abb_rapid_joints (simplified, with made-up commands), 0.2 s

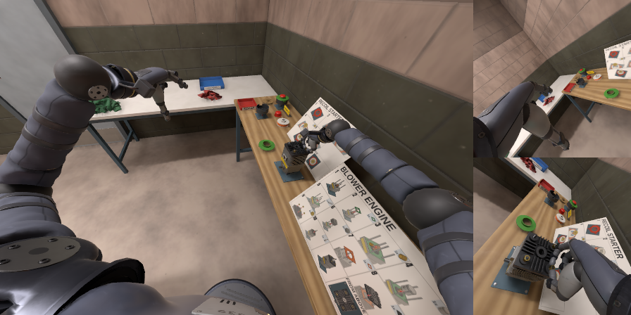R joints 72 21 -74 53 61 -51 17, 745 -149 1032, 0 -1 -100, 96 28 0, 0, tips 14 36 107, 22 54 108, 7 45 69, -10 42 62, -22 41 56. L joints 37 66 -3 128 57 -77 33, 518 330 1326, 47 -4 -88, -88 8 -47, 96, tips 15 13 123, 24 -106 124, 6 -106 126, -10 -40 66, -22 -39 60. Torso joints 844. Base. Camera 127 22 1556, 66 19 -72, 27 -96 0
T_ROB_R: MoveAbsJ [71.8,21.2,-74.0,52.5,60.6,-51.2,17.1], v10, fine, tool0;
T_ROB_R: g_MoveTo 0.0;
T_ROB_R: Set_thumb [14.2,35.8,107.2];
T_ROB_R: Set_index [22.3,54.2,108.0];
T_ROB_R: Set_middle [6.5,44.9,68.8];
T_ROB_R: Set_ring [-9.8,41.9,62.2];
T_ROB_R: Set_little [-21.8,41.0,55.7];
T_ROB_L: MoveAbsJ [36.9,66.1,-2.9,127.9,56.7,-76.8,33.2], v10, fine, tool0;
T_ROB_L: g_MoveTo 96.0;
T_ROB_L: Set_thumb [14.8,12.7,122.8];
T_ROB_L: Set_index [23.9,-106.0,124.2];
T_ROB_L: Set_middle [6.4,-105.9,125.7];
T_ROB_L: Set_ring [-9.7,-40.2,66.1];
T_ROB_L: Set_little [-21.6,-39.0,59.6];
Set_torso [843.6];
Set_base [0.0,0.0,0.0];

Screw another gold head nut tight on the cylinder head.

T_ROB_R: MoveAbsJ [71.8,21.2,-74.0,52.5,60.5,-51.3,17.1], v10, fine, tool0;
T_ROB_R: g_MoveTo 0.5;
T_ROB_R: Set_thumb [19.6,41.3,104.2];
T_ROB_R: Set_index [20.7,49.4,104.9];
T_ROB_R: Set_middle [6.5,44.9,68.0];
T_ROB_R: Set_ring [-9.9,41.9,61.9];
T_ROB_R: Set_little [-21.4,41.0,55.2];
T_ROB_L: MoveAbsJ [36.8,66.2,-2.8,127.9,56.8,-76.7,33.1], v10, fine, tool0;
T_ROB_L: Set_thumb [14.8,12.8,123.1];
T_ROB_L: Set_index [23.8,-106.3,124.2];
T_ROB_L: Set_middle [6.4,-105.7,125.6];
T_ROB_L: Set_ring [-9.8,-40.3,65.4];
T_ROB_L: Set_little [-20.6,-39.1,59.1];
